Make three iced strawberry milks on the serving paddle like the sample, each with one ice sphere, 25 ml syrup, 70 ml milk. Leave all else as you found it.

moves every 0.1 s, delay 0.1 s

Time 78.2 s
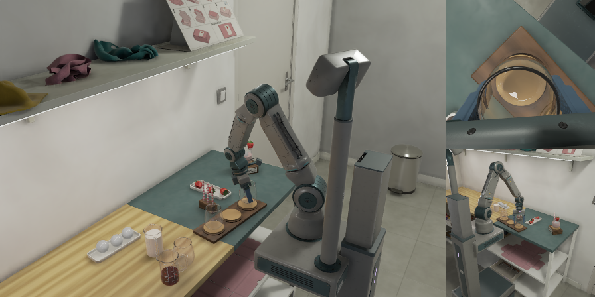C524 R522739645526597505519500402079e530609596

hold
hold
hold
R501500500500500500525
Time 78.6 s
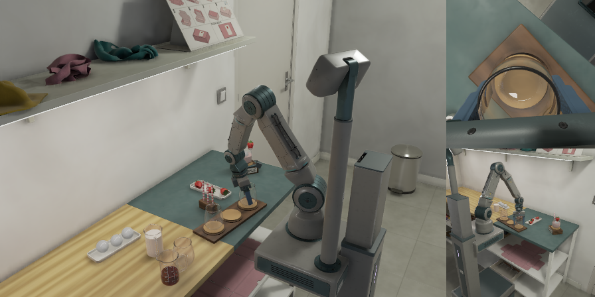C524 R522741645526596505519500402079e528611596

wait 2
R500500500
hold
R498495500
R496487500
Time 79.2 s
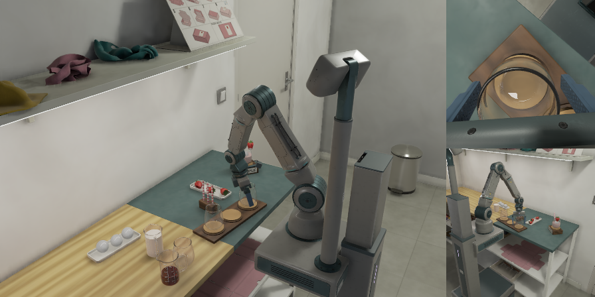C524 R523741645526596505519501402104e528611597

R493473499
R490461498
R489454497500502500500
R489455496500505500500
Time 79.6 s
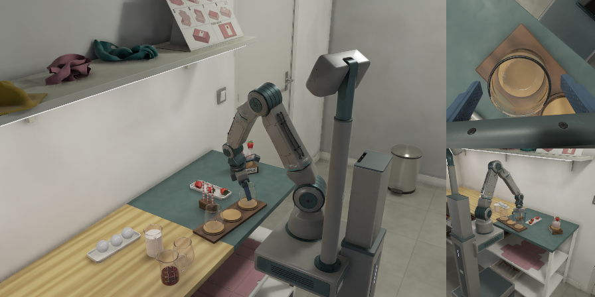C524 R520731645526597506519501402104e534606592

R485466487499509500500
R477481473499512500500
R471493461500514499500
R467498456500515499500
